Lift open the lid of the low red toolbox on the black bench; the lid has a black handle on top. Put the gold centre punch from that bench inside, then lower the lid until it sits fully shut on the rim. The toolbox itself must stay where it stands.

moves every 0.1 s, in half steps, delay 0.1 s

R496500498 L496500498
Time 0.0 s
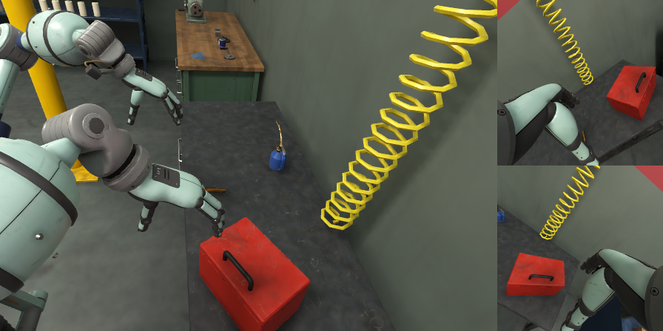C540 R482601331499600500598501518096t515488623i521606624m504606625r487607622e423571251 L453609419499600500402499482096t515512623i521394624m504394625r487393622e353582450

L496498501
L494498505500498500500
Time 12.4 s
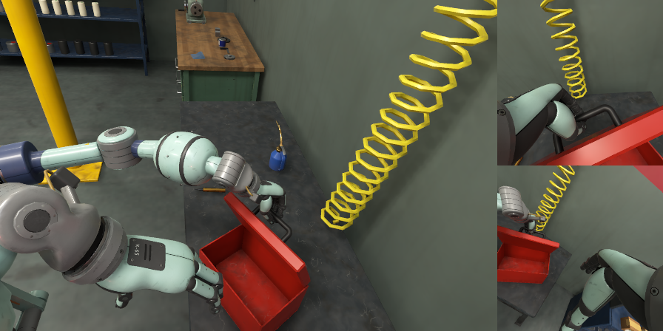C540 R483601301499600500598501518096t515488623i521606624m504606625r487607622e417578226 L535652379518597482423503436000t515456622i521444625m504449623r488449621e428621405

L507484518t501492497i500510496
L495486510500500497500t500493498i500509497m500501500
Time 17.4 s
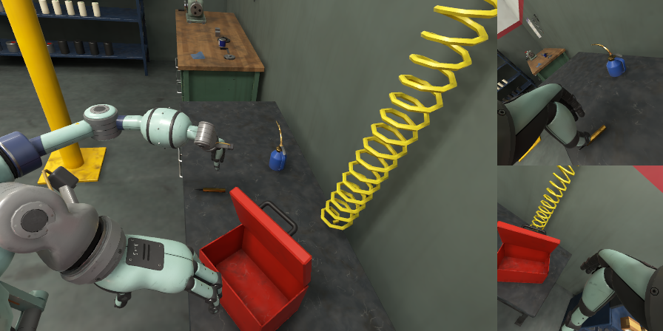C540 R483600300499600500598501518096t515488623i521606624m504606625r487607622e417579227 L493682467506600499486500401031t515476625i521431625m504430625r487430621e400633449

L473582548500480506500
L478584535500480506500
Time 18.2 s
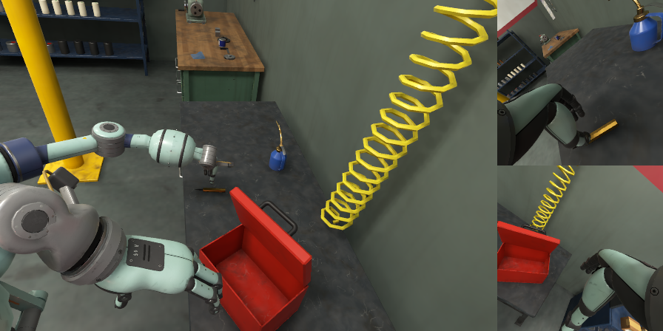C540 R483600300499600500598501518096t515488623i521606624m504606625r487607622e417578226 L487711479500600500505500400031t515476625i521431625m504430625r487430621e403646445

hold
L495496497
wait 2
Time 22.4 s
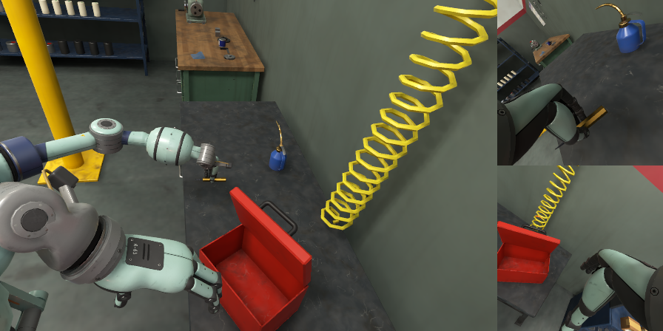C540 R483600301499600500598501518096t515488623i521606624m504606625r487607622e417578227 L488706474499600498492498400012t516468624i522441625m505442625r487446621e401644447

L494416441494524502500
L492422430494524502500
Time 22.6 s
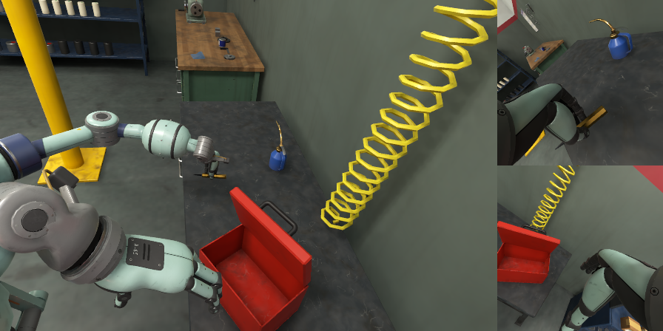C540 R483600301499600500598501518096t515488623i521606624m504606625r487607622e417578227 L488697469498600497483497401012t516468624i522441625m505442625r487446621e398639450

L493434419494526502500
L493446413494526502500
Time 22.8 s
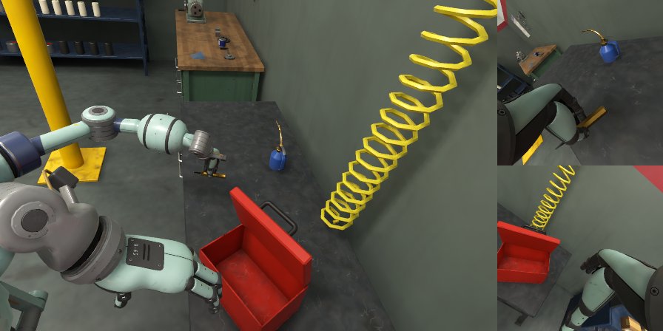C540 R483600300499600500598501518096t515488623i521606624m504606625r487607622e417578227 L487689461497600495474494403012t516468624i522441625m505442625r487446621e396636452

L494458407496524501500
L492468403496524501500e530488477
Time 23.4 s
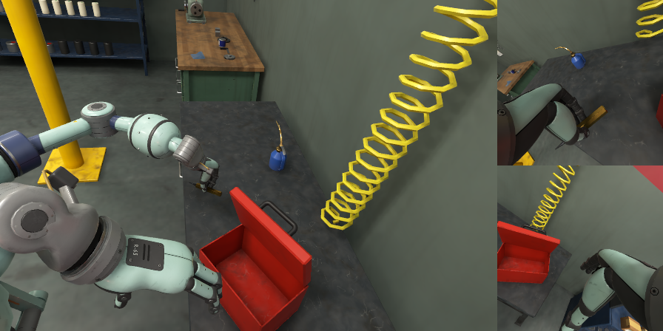C540 R483600300499600500598501518096t515488623i521606624m504606625r487607622e417578226 L486680430493599492448489415012t516468624i522441625m505442625r487446621e398631450

L493496397494524502500e541500465
L493496397496524501500e544500462
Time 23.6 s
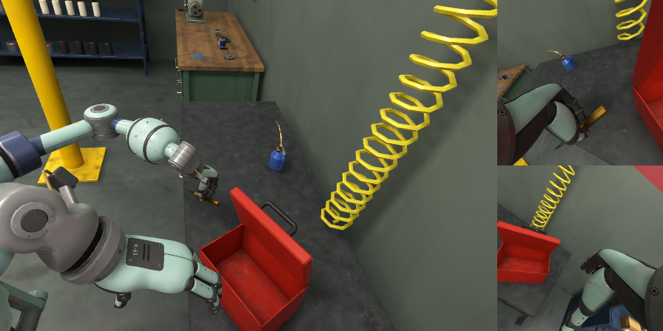C540 R483600300499600500598501518096t515488623i521606624m504606625r487607622e417578226 L485680419491599490441487420012t516468624i522441625m505442625r487446621e401632448

L492494403496524501500e542502460
L492494409494522502500e541500459
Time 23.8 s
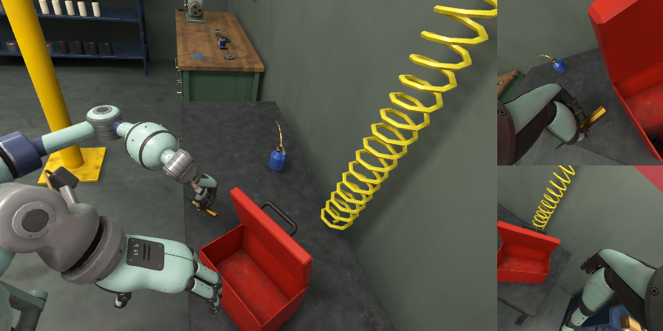C540 R483600300499600500598501518096t515488623i521606624m504606625r487607622e417578226 L485679408489599490434486426012t516468624i522441625m505442625r487446621e404631446

L493498419494520502500
L495496430496518501500
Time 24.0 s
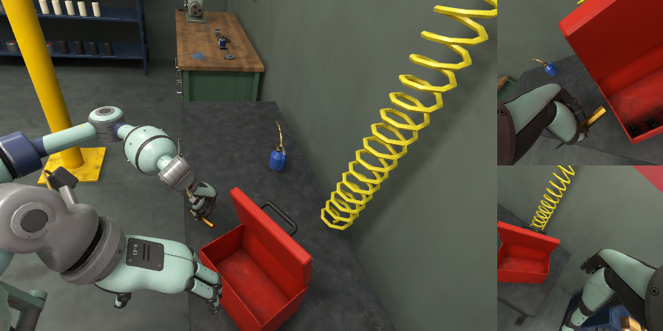C540 R483601300499600500598501518096t515488623i521606624m504606625r487607622e417578226 L484679399488599489429484432012t516468624i522441625m505442625r487446621e406630443

L495492451497512500500
L495496476t500482494m500505498
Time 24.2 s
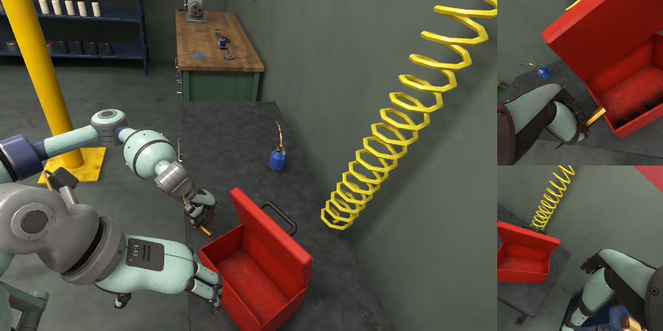C540 R483600300499600500598501518096t515488623i521606624m504606625r487607622e417579227 L484679392487598489425483437012t516468624i522441625m505442625r487446621e409631440

L496498495
hold
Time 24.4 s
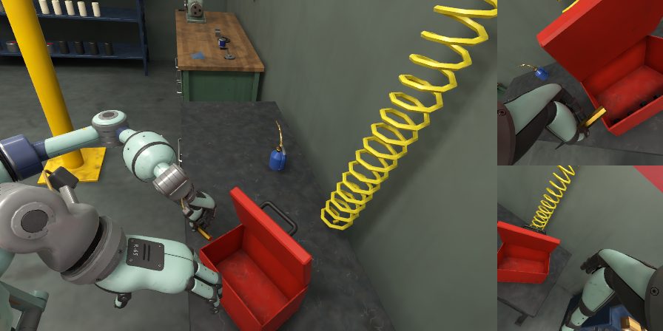C540 R483600300499600500598501518096t515488623i521606624m504606625r487607622e417579227 L484679390487598489424482437012t516468624i522441625m504442625r487446621e410631439

hold
hold
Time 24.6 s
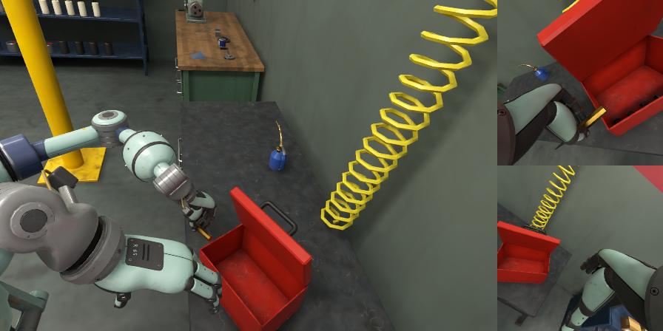C540 R483600300499600500598501518096t515488623i521606624m504606625r487607622e417579227 L484679390487598488424482437012t516468624i522441625m504442625r487446621e410631439

L496498498
L494498500
L494498500
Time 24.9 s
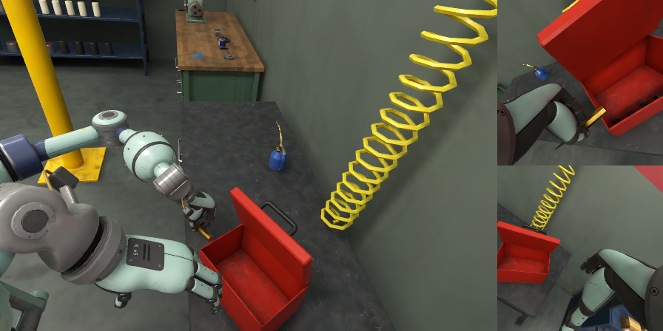C540 R483600300499600500598501518096t515488623i521606624m504606625r487607622e417579227 L484679390487598488424482437012t516468624i522441625m504442625r487446621e410631439

hold
L496498498
hold
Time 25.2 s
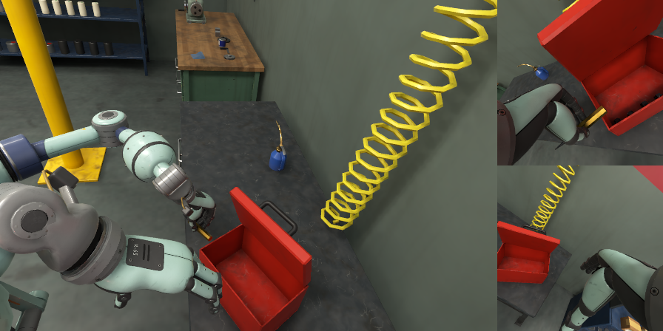C540 R483600300499600500598501518096t515488623i521606624m504606625r487607622e417579227 L484679390487598488424482437012t516468624i522441625m504442625r487446621e410631439

L499498496
L518500479
L540502460
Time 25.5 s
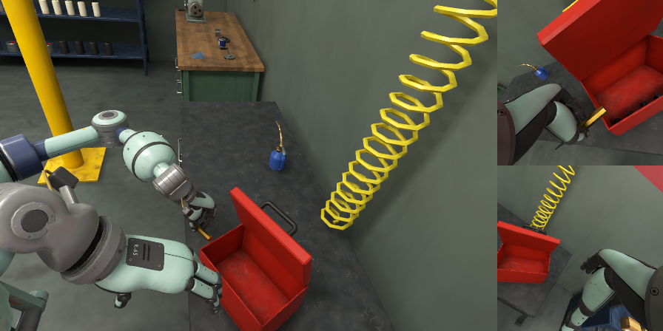C540 R483600300499600500598501518096t515488623i521606624m504606625r487607622e417579227 L484679390487598488424482437012t516468624i522441625m504442625r487446621e410631439

L555502444
L562502438
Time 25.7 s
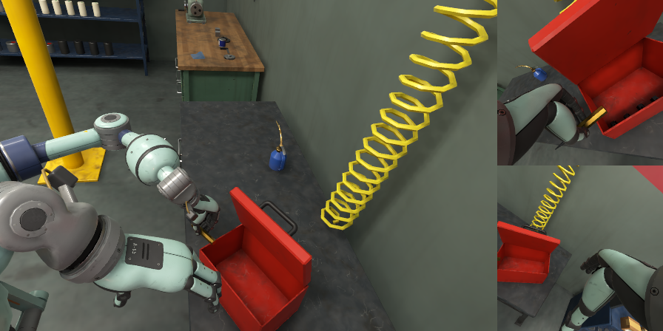C540 R483600301499600500598501518096t515488623i521606624m504606625r487607622e417579227 L488679386486598488424482437012t516468624i522441625m504442625r487446621e414631435

L562508438
L561516442e551510403
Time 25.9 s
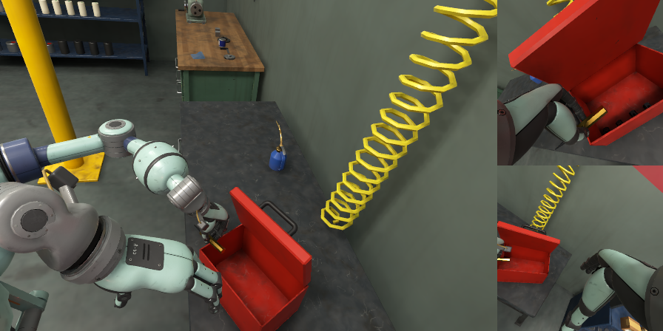C540 R483600300499600500598501518096t515488623i521606624m504606625r487607622e417579227 L496680380486598488424482437012t516468624i522441625m504442625r487446621e419632427

L553536457e542516411
L546558473
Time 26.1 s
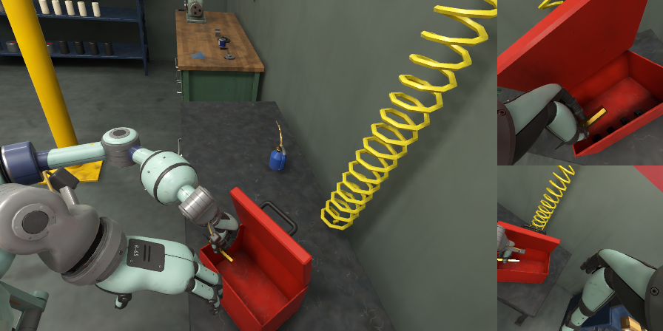C540 R483601300499600500598501518096t515488623i521606624m504606625r487607622e417579226 L503682373486598488424482437012t516468624i522441625m504442625r487446621e424632418

L532582494
L524582509
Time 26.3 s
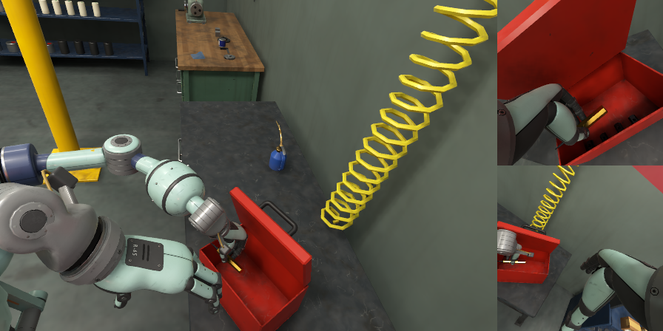C540 R483601300499600500598501518096t515488623i521606624m504606625r487607622e417579226 L508688370486598489424482437012t516468624i522441625m504442625r487446621e427634411

L516588518t499482494i499512496m500505497
L512588516500502500500
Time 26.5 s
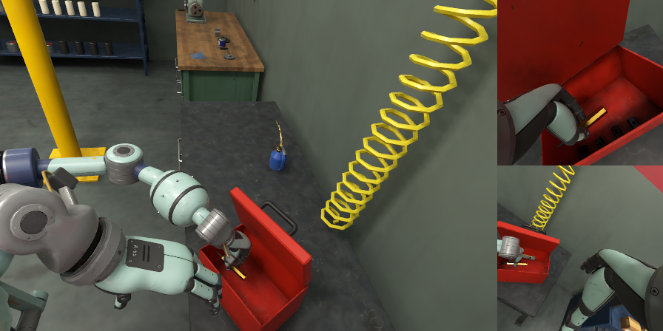C540 R483601300499600500598501518096t515488623i521606624m504606625r487607622e417579227 L511697371486598489424482437012t516468624i522441625m504442625r487446621e428639408

L510582515
L509576513
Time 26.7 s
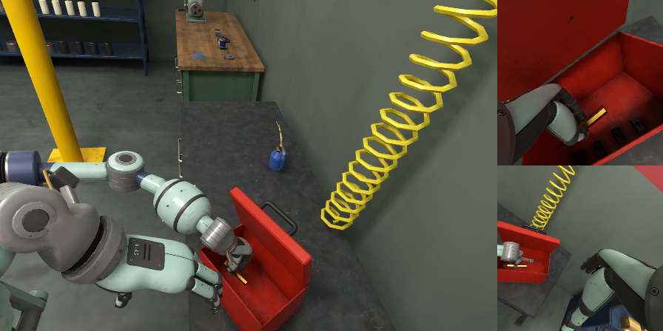C540 R483600301499600500598501518096t515488623i521606624m504606625r487607622e417579227 L513707373486598488424482438011t516468624i522441625m504442624r487446621e428645407

L506568510e507536444
L504556510
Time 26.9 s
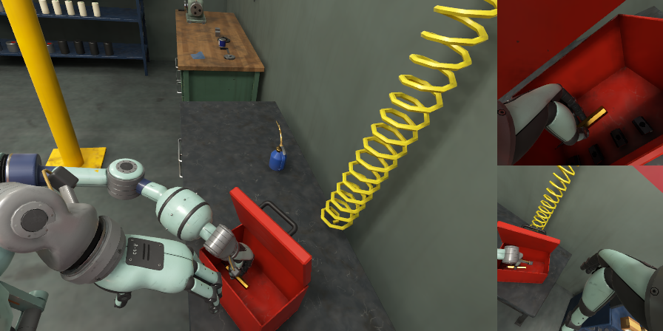C540 R483600300499600500598501518096t515488623i521606624m504606625r487607622e417579227 L515716374486598489424482438011t516468624i522441625m504442624r487446621e428649404

L502540509
L498530507
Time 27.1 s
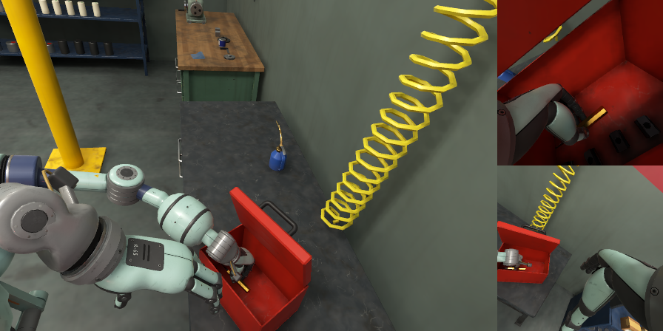C540 R483600300499600500598501518096t515488623i521606624m504606625r487607622e417578226 L516723375486598489424482438011t516468624i522441625m504442624r487446621e428652401

L494514502
hold
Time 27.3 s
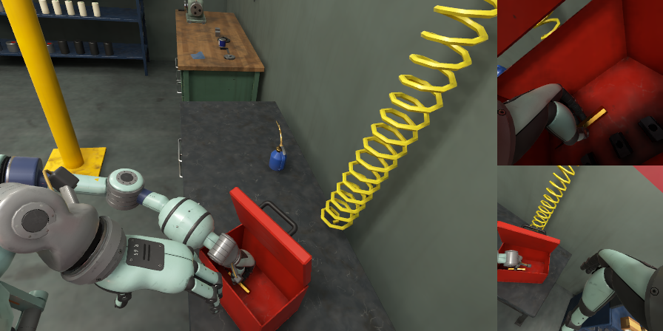C540 R483600300499600500598501518096t515488623i521606624m504606625r487607622e417578226 L517727376486598489424482438011t516468624i522441625m504442624r487446621e428654399

L490500501
hold
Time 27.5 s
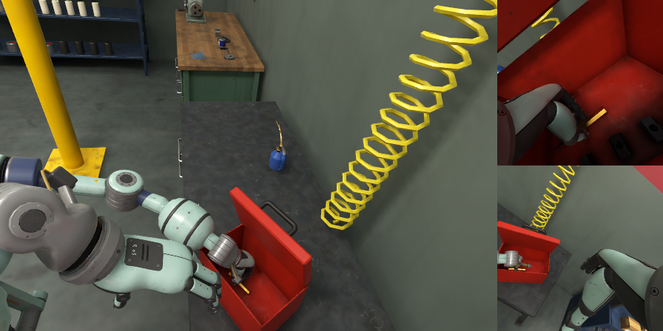C540 R483600300499600500598501518096t515488623i521606624m504606625r487607622e417578226 L517727376486598489424482438011t516468624i522442625m504442624r488446621e428654399

Lt500486496i499509497m500503499r500501500
Lt500495499i500503499m500501500
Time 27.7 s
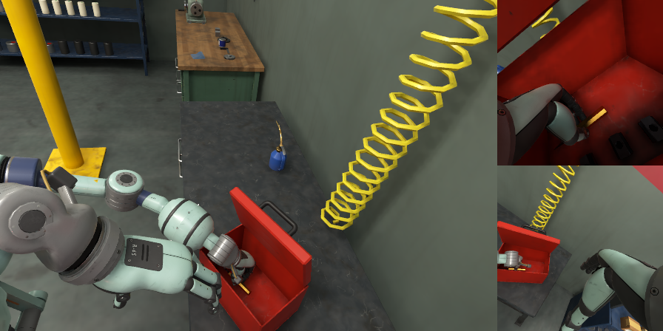C540 R483600300499600500598501518096t515488623i521606624m504606625r487607622e417578226 L517727376486598489424482438011t516468624i522442625m504442624r488446621e428654399

Lt500501500i500499500m500499500r500499500
hold
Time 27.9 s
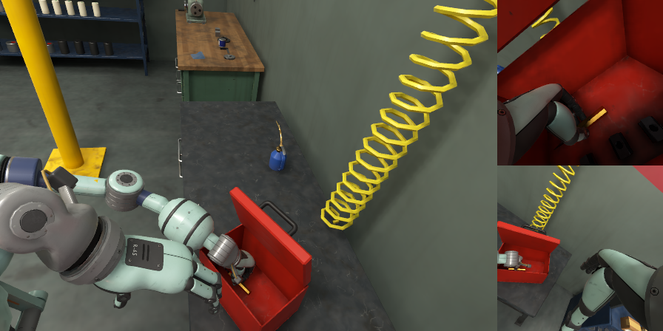C540 R483600300499600500598501518096t515488623i521606624m504606625r487607622e417578226 L517727376486598489424482438012t516469624i522441625m504442624r487446621e428654399

Li500499500m500499500r500498500
Lt500500499i500499500m500498500r500498500
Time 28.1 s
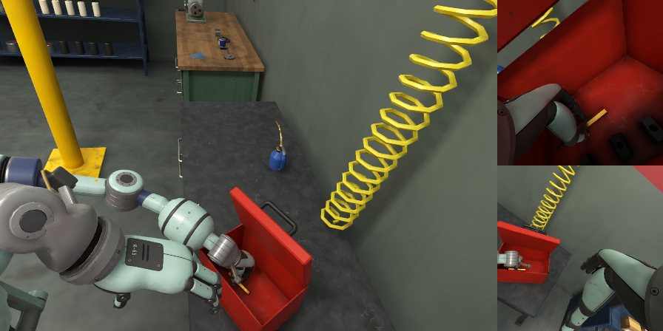C540 R483600300499600500598501518096t515488623i521606624m504606625r487607622e417578226 L517727376486598489424482438015t516471625i522440625m504442624r488446621e428654399

Lt500502500i500496500m500496500r500496500
Lt500506500i500490500m500493501r500491500
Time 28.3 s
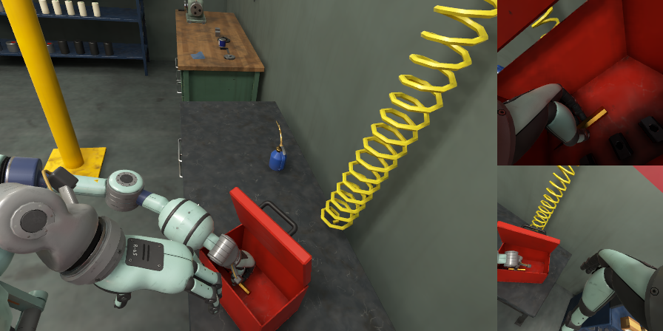C540 R483600300499600500598501518096t515488623i521606624m504606625r487607622e417578226 L517727376486598489424482438015t516471624i522441625m504441624r487445621e428654399

Lt499507500i500487500m500492501r500487501
Lt499504500i499487501m500494501
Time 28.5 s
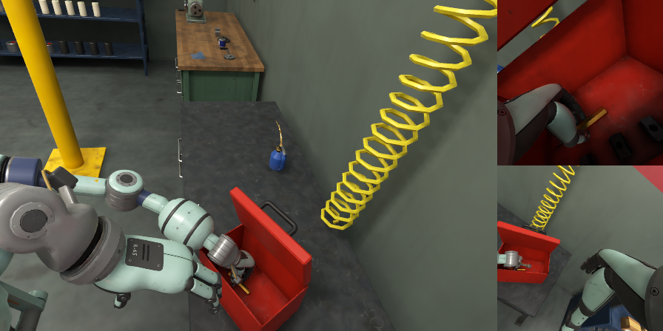C540 R483600300499600500598501518096t515488623i521606624m504606625r487607622e417578226 L517727376486598489424482438020t516473624i522439625m504437624r487441621e428654399

Lt499500500i499489501m500495501r500494500
Li499491501m500496501
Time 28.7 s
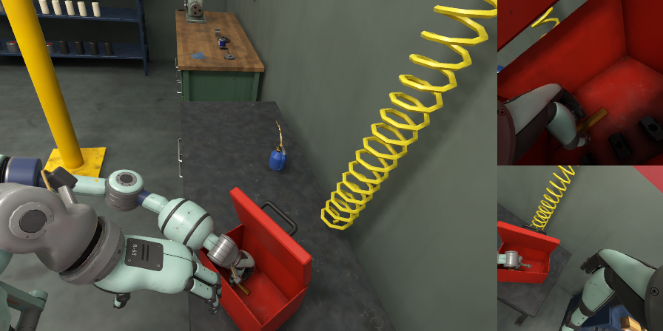C540 R483600300499600500598501518096t515488623i521606624m504606625r487607622e417578226 L517727376486598489424482438029t515477624i521433624m504433625r487432622e428654399

L491498502t500499500r500499500
L487478498m500497500
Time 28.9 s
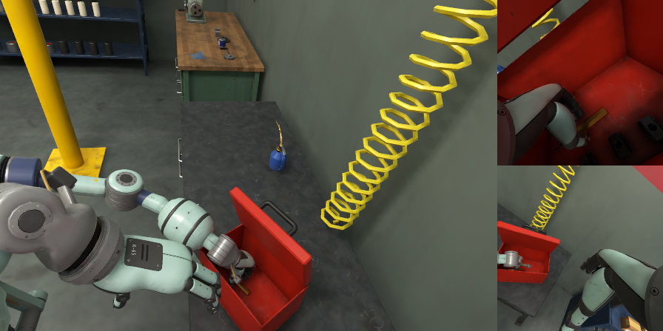C540 R483600300499600500598501518096t515488623i521606624m504606625r487607622e417578226 L517727376487598489424482438031t515476624i521429624m504431625r487431621e428654399

L482452492i500495501
L480428486i500502501m500501500
